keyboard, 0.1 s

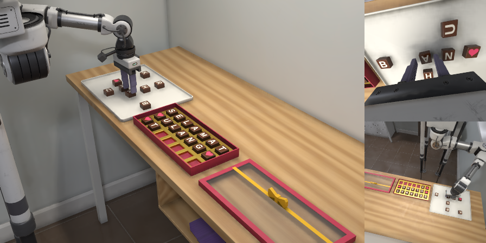R -217 668 1428, 1 100 0, -60 0 80, 42. Base. Camera 706, -2 50 87, 100 4 0

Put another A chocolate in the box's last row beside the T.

> f3 s1 x15
